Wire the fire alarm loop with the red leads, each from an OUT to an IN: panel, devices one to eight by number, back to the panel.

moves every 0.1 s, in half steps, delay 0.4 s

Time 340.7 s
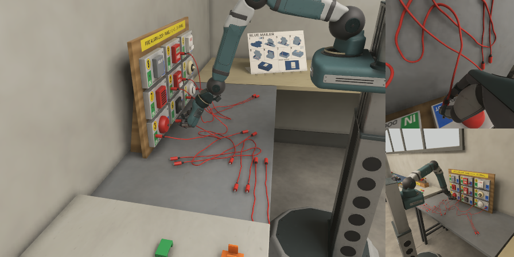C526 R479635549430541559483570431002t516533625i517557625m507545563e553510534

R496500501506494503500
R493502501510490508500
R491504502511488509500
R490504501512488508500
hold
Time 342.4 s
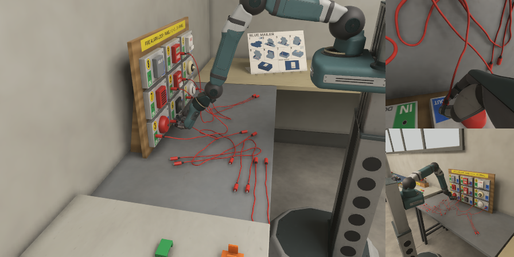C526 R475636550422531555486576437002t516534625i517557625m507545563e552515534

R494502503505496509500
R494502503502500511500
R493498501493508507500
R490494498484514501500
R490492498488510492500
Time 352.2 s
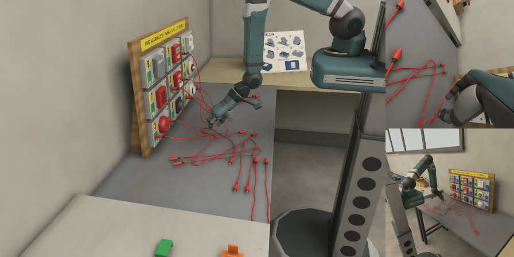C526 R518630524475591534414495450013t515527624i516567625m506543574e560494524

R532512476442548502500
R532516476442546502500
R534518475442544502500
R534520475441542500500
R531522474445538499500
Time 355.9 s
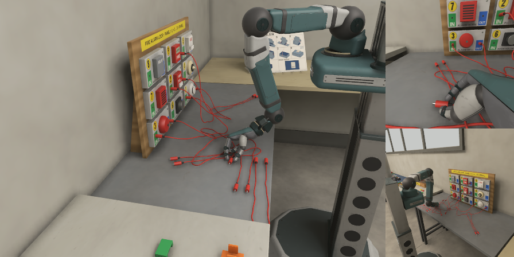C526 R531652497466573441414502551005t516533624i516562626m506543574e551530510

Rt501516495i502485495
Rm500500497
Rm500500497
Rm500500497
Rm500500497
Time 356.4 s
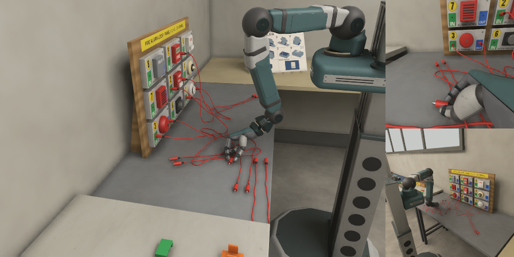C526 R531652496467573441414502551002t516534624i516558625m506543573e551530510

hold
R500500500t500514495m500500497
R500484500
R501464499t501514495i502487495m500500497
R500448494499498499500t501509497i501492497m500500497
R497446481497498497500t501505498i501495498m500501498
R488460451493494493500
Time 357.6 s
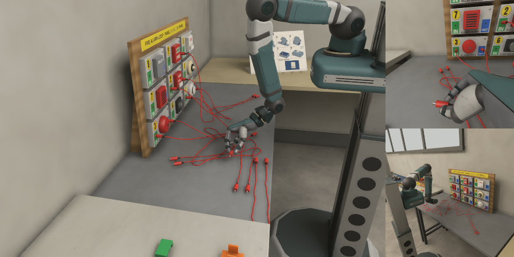C526 R530641491470573438413506549002t515534624i516558625m507545563e554517507

R479496391492496480500t501510497i501489496
R481496393494498481500t501511496i502488496
R481496393494498481500t501513496i502487496
R481496396497500481500
R483496407497502481500
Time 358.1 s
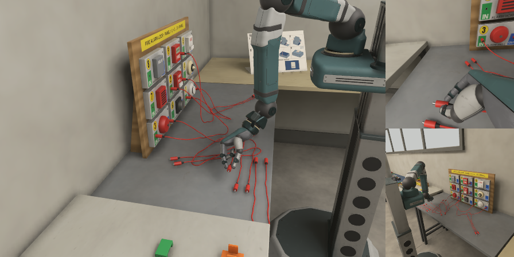C526 R525640466486570431412523542002t515535624i516559626m507544564e562510491

R485494421496504484500
R490492444498506486500
R493492469499508487500
R498490491499508490500t502510497i502489496
R501488516499510493500t501506498i501494498
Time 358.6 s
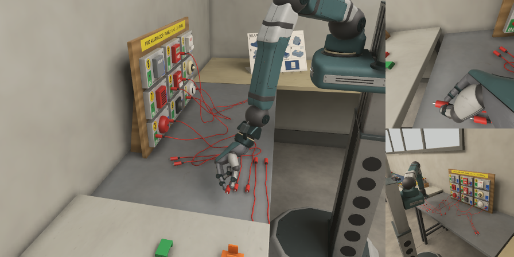C526 R520639434500568426419543539001t515535624i516558626m507545563e569509480

R504486540499512493500t501505498i501495498
R509482560500514494500m500500501
R513482583499516496500
R517480598500518497500
R518480606500518497500t501507498i501493498
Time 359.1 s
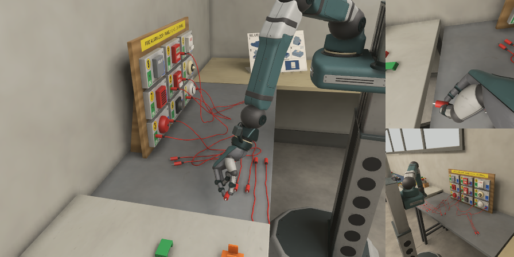C526 R518637427502567426426551544001t515535624i516558626m507545563e571508478

R517480607500518497500t501508498i501492498
R516482607499520499500t501510497i501491497m500500499
R518482606499522499500t501511497i501489496
R518480608500522497500t501512497i502488496
R516480607500524497500t501513496i502488496
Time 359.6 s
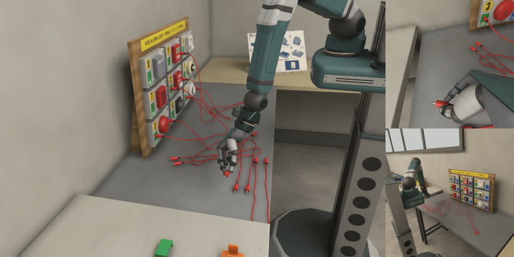C526 R521631450492566426437555555002t515534624i516558625m507545564e569498488

R516482607499524499500
R516482607499526499500
R518480608500528497500
R518480608500528497500
R518482608499528499500
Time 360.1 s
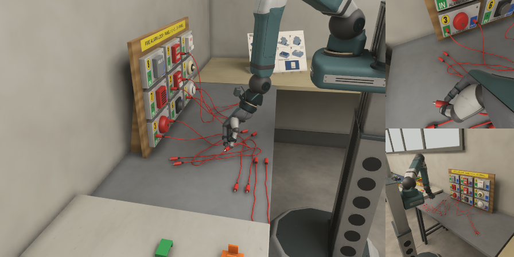C526 R526626479478566428451556567001t515535624i516558625m507545563e567489503

R516482607499530499500
R515480608499530499500
R514480610500532500500
R511482609499532499500
R508482609500532497500
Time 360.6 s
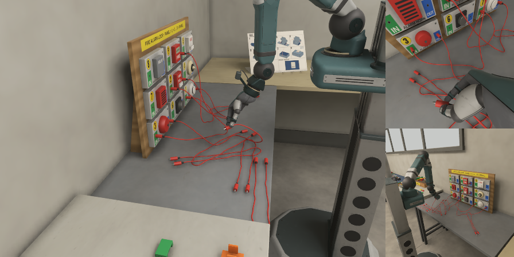C526 R530621505463566435468557576001t515535624i516558625m507545563e568483520

R505482609500530500500
R502484609500530500500
R498484610500528500500
R496482612500528500500
R494482612500526500500
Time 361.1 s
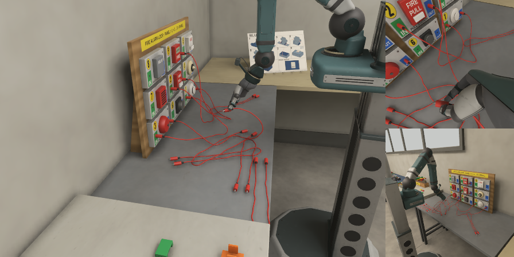C526 R533615537445566449495558581001t515535624i516558625m507545563e574477538

R491484611500524500500
R489484610500522500500
R491484600500520500500
R497490562
Rt501510497i502489497
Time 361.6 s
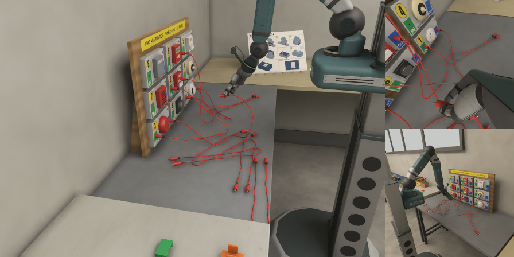C526 R532610566433566465517559579001t515535624i516558625m507545563e581474552

Rt501509497i502491497
R501500501500500500500t501504498i501495498
Rm500500501
hold
R500498508500502500500
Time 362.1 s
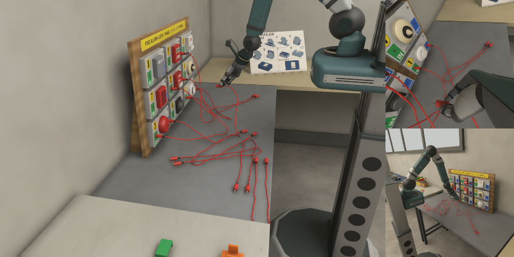C526 R530607586430566475527558577001t515535624i516558626m507545563e585474559

R495494548500510500500
R489488586500516500500
R483486600500516500500
R478486591500512500500
R470488577500508500500t500507498i500494498
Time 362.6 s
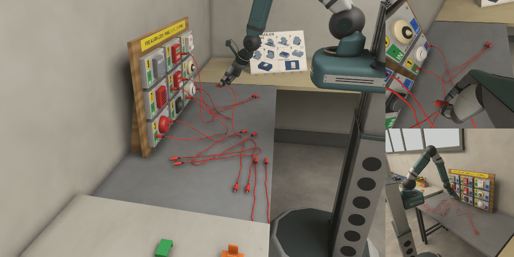C526 R530607587429566475528558576002t516534623i516558625m507544564e586474560

R462490565t500508498i501492498
R450494552t500510497i501491497m500500499
R440498538501498501500t501511497i502489496
R436500528501496501500t501512497i502488496
R434498523500496500500i502488496
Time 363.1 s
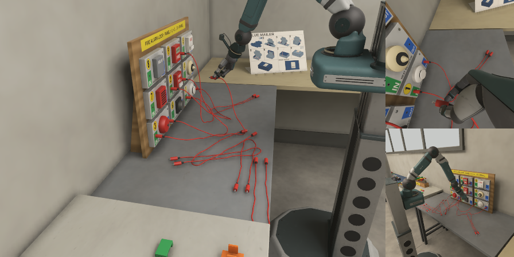C526 R525604608427566483536559572002t516534623i516558625m507544564e587477567

R433498521500496500500
R438500518501496501500t501511496i502489496
R463500510t501512496i502487496
hold
R500498500t501510497i502489496
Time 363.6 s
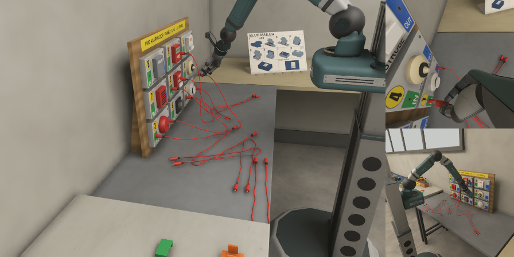C526 R508603620428566482535558573001t516535624i516558625m507544563e581485570

Rt500505499i501493498
Rt500504499i501495498
Rm500500501
hold
hold
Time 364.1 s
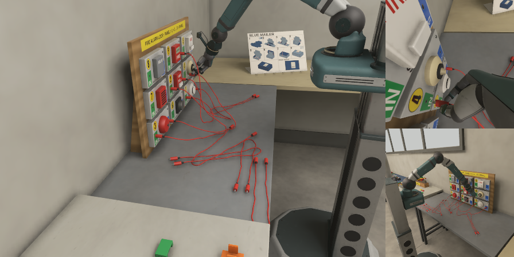C526 R499603622427566481534558574001t516536624i516558626m507544563e578490571

R490500504496494490500
R481500506494490484500
R487500504495494488500
R496498501m500500501
hold
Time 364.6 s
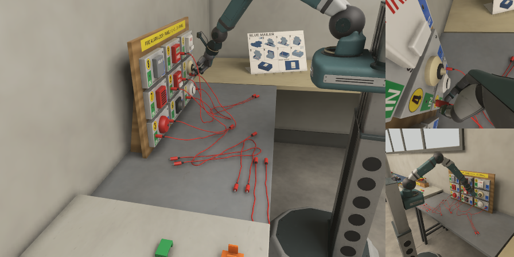C526 R499603622427566481534558574002t515535624i516558625m507544564e578490571

Rt501505498
hold
hold
hold
R499500499499498496500
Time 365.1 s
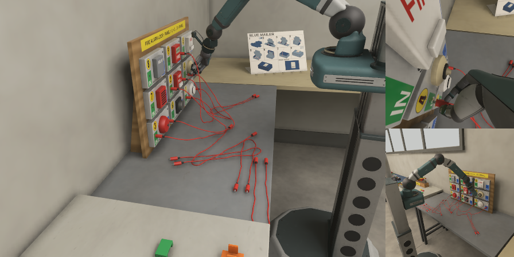C526 R497603623434571475535558573002t515535624i516558625m507544564e576492572

R496500501496496493500
R491500502
R489500502499498499500
R490498501500500500500
R496500501
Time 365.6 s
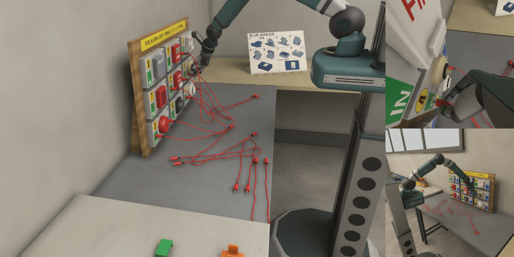C526 R497603623435571475535558573002t516535624i516558625m507544565e576493572

R496500501500502503500
R496502501503502506500
R496502498508498509500t501506499
R499502499511494512500t500502500i500496499
R499498501507490502500t500502500i500496499m500500499
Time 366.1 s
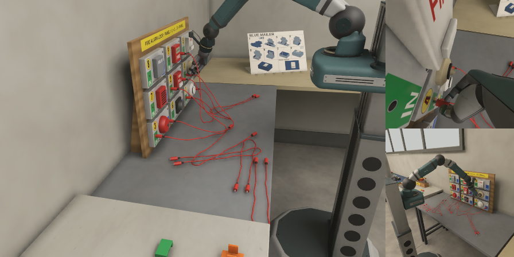C526 R495603623437572473536559573001t516535623i516558625m507544565e575495572

R498498504502490493500t499499502i500501502m499499510
Ri500501502
R500500500t499501501i500499501
Rt500504500i500496500
R500500500t500502499i500498499
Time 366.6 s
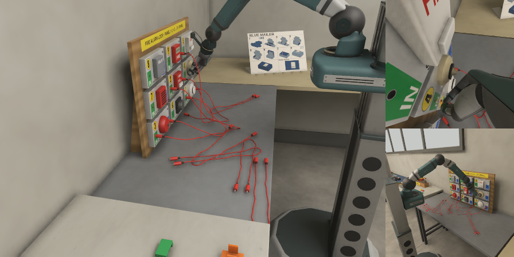C526 R494603623434570475530556577000t516539623i517553624m507544565e575494572

R506502495504492499500t500503499i500497499
R524506473516470496500t500501499i500499499
R543510452524450494500t500498500i500503500
R551512443531444493500t500496500i499505500
R549512441533442492500t500495500i499506500
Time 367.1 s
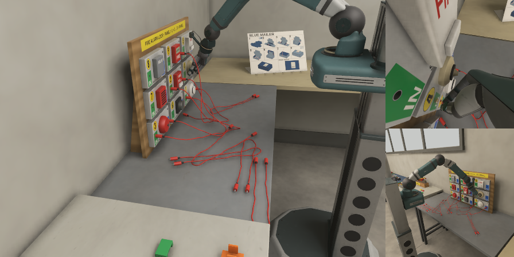C526 R494603624436572473529555578000t515540624i516552626m506543574e575494572

R546512441533442492500
R546512441534442490500t500497500i499504500
R547512438536442489500
R547512438536442489500t500497500i499503500
R547514438537442488500i500502500
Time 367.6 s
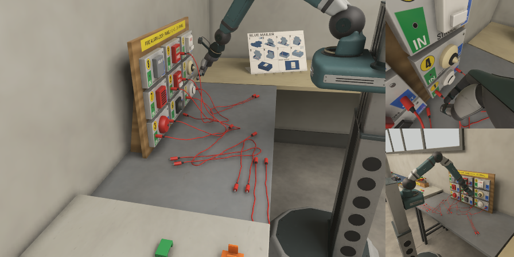C526 R505607612453582467494534594000t515537624i516556625m506543575e579486569

R545516437539444489500t500497500i499503500
R542516437539444489500
R538518438540444488500i500503500
R532522441542442489500
R527526440542442489500t501498500
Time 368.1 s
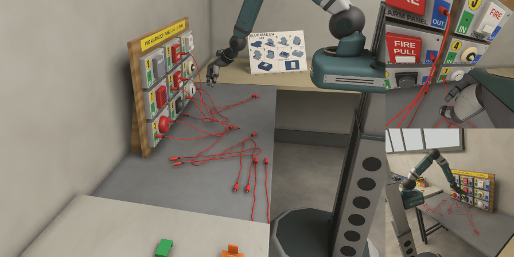C526 R519610596478595479446505584004t515533624i516560625m506544575e581480563

R521530443543444491500t500498500
R515532445544444492500
R511538447546444491500
R507540448546444491500
R504542451547446492500
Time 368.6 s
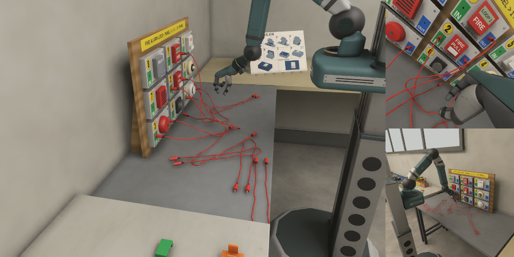C526 R530616581491599511410488542008t515531624i516563625m506544575e577481559

R502544452547448495500
R502546455545450496500
R500548459541458498500
R502554466528468498500
R503552473518480499500
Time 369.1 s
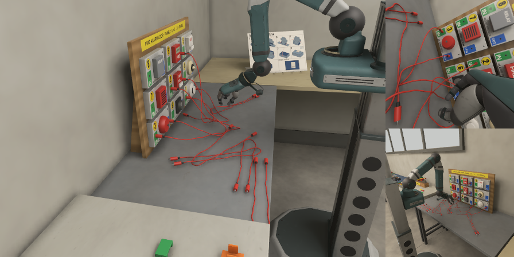C526 R533626569484587546402489485009t515529624i516563625m506544575e566493554

R501530486508490500500
hold
R500500500
R500500500
hold
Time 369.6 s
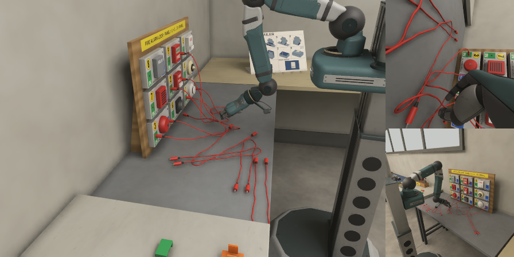C526 R533639560466569563413502451009t515529624i516563625m506544575e555512548

hold
R501512499
R503524497
R502530496
R500528497
R499524501
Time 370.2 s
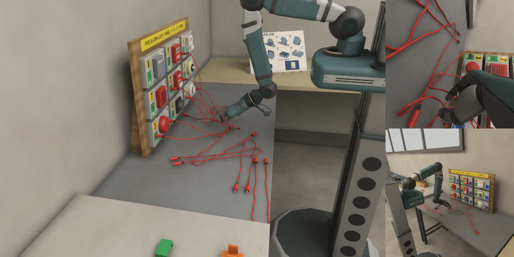C526 R532640559465569564414503449009t515529624i516563625m506544575e555514548

R495520507
R494518508500502500500
R491516508i499501500
R494510505i499501501
hold
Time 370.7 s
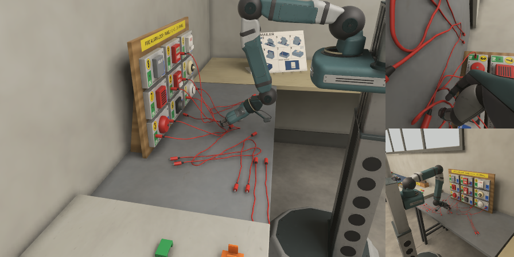C526 R532647559465569564414503449010t515529624i516564625m506544575e553521548

R500500500
Rt500504501i501493500
Ri501492499
Rt500504500i501492499
Rt500506500i501493500
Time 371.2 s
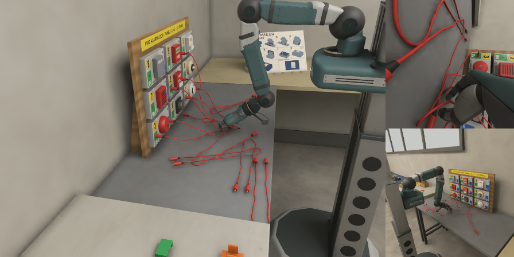C526 R531650561466569564413503450010t515529624i515565626m506544575e553524549

Rt500506500
Rt500505500i501494500
Rt500506499i501493498
Rt500506499i501494498
Rt500506500
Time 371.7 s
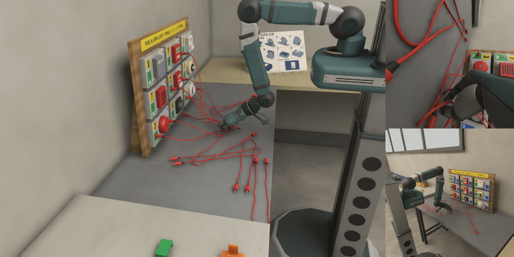C526 R531650561465569564413503450000t515535625i516556626m506543575e553524549

Rt500507500
Rt500508499
Ri500497499
Rt501510497i501493498m500500498
Rt502512495i502490496m500500497
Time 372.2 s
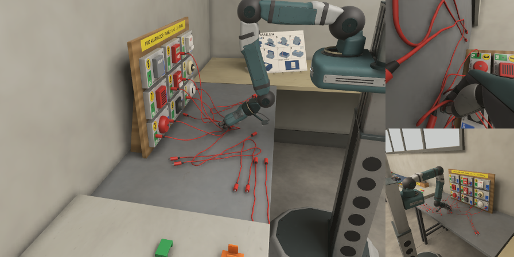C526 R531650561465569564413503450000t515538626i517549625m506543575e553524549

Rm500500497
Rt501511496m500500497
Ri501489496m500500497
R501496501m500500497
R511474506500502500500m500500497
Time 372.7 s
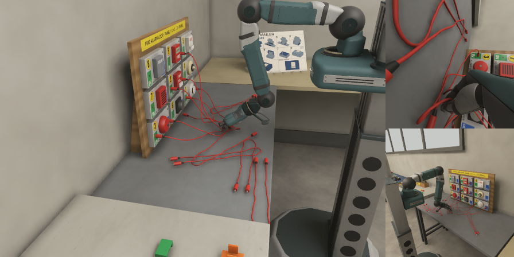C526 R531650561465569564413503450000t515540625i518550625m506544572e553524549

R522450512500506500500m500500497
R532444520499508499500m500500497
R537452526499510499500m500500497
R544468536497514500500m500500497
R552480548497520500500m500501498
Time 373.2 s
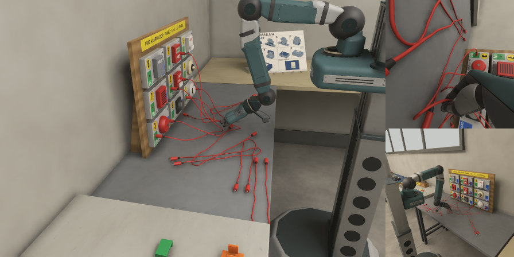C526 R533646561466569564413503451000t514540625i517549625m506544568e553522549

R558490555496524498500m500501498
R562494559496526498500
R562498559496526498500
R561500558497526497500
R558500558497526500500
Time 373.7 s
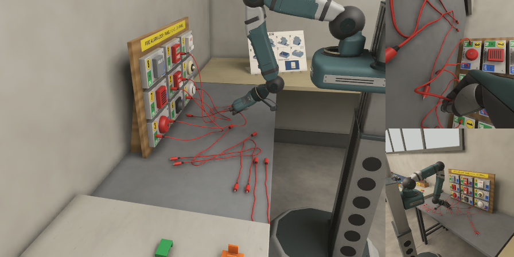C526 R545636571476571566407502464000t514540625i517549625m506544564e558511557

R554502556497526500500
R553504555496526498500
R550506555496526498500
R546508553497524500500
R544508552497524500500
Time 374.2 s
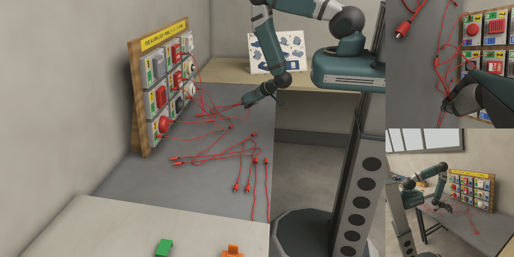C526 R561636586493574567401502488000t514540625i517549625m506545563e567511573

R543508550496522498500
R543510550497522500500
R543510550496522501500
R540510547496520501500
R524506529497512500500
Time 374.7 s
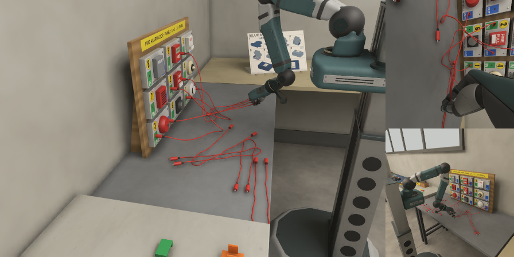C526 R575638600509576564401503510000t514540625i517549625m506545563e578512586

R509502510
hold
hold
hold
hold
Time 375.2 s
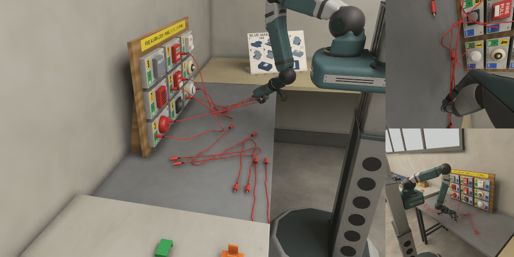C526 R584641610518578560404503526000t514540625i517549625m506545563e588511595

hold
hold
hold
hold
hold
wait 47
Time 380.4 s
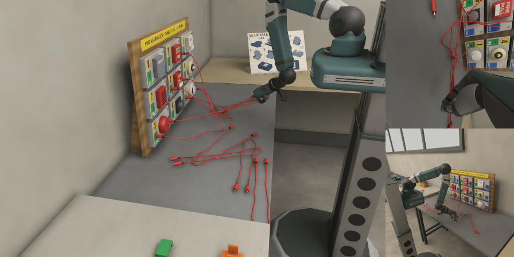C526 R584641610519578560404503526000t514540625i517549625m506545563e589511595

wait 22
R502504479497500503500
R508510458493502504500
R511514450491500502500
R509514451491500502500
R509514451491500502500
R511514452491500502500
R511514452491500502500
R511514452491500502500
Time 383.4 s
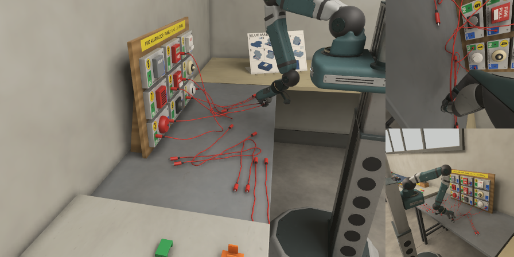C526 R586643602518581556404503527000t514540625i517549625m506545563e586514595

R511514452491500502500
R510514455491500502500
R507510472
R500502492
R499500499t502506498i501496498m500500503
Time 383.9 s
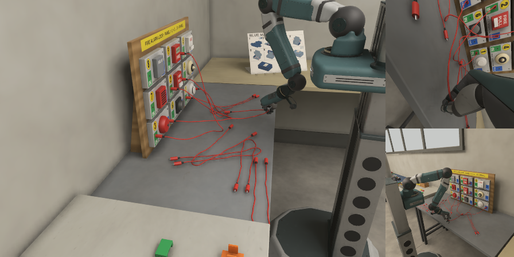C526 R589647589516586549404502527000t514540625i517549625m506545563e582522593

Rt502496499i499507500m500499506
Rt501489499i498515500m500499510
Ri497517501m500499508
Rt500492500i498511500m500500502
Rm500500502
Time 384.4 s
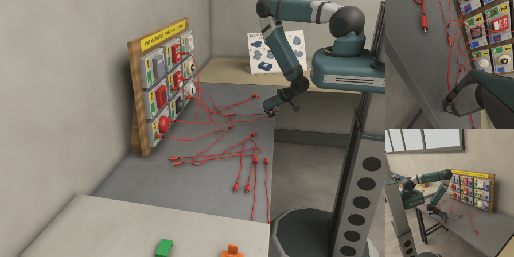C526 R590649584515587546404502527000t514539625i518549625m506545564e579526591

hold
R500496500t500497500i500502500
R493478504499498499500m500500501
R481460509497498500500t500498500
R468458521494502503500
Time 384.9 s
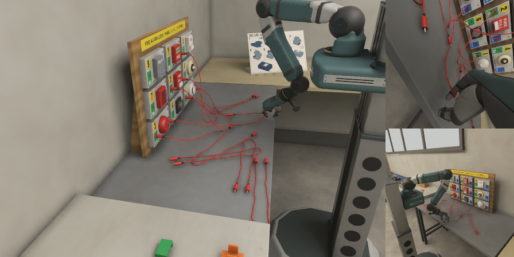C526 R590649583515587546404502527010t515529624i515565625m506543573e579526591

R456464532491504502500
R450468540491506502500
R450472540491506502500
R468484524494504503500
hold
